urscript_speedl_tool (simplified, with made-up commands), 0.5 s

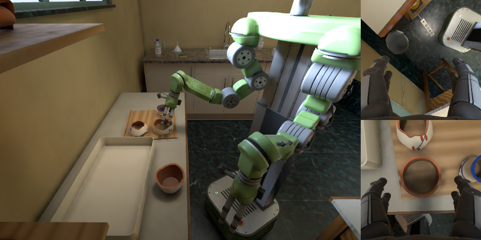R -88 591 896, -32 95 1, 2 0 100, 126, tips 19 -78 144, 18 77 145, -18 77 145, -18 -78 144. L 185 555 308, 0 100 1, 67 0 74, 126, tips 18 74 147, 18 -74 147, -18 -74 147, -18 74 147. Base. Camera 701, 0 57 82, 100 1 0

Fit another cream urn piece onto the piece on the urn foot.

right: speedl(in_tool([-0.001, -0.001, 0.086, 0.00, 0.00, 0.00]), a=5)
right: rq_move(0)
right: set_thumb([0.000, 0.000, 0.000])
right: set_index([0.000, 0.000, 0.000])
right: set_middle([0.000, 0.000, 0.000])
right: set_ring([0.000, 0.000, 0.000])
left: speedl(in_tool([0.000, 0.000, 0.000, 0.00, 0.00, 0.00]), a=5)
left: rq_move(0)
left: set_thumb([0.000, 0.000, 0.000])
left: set_index([0.000, 0.000, 0.000])
left: set_middle([0.000, 0.000, 0.000])
left: set_ring([0.000, 0.000, 0.000])
set_base([0.000, 0.000, 0.000])
